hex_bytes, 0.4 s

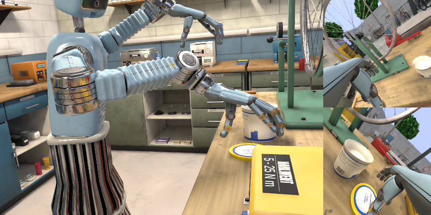R 208 270 783, -2 100 -7, 99 1 -15, 108, tips 16 28 126, 26 168 121, 7 171 125, -12 169 119, -28 152 106. L 139 32 1109, 0 100 0, -100 0 -3, 108, tips 16 -23 126, 25 -155 127, 6 -155 127, -11 -156 122, -28 -156 103. Camera 331, -2 23 97, 100 9 0

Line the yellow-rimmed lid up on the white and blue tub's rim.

8197FF93D8008008000008008008008008008008008008008008008008008008007FF800800800800800000800800800800800800800800800800800800800800800
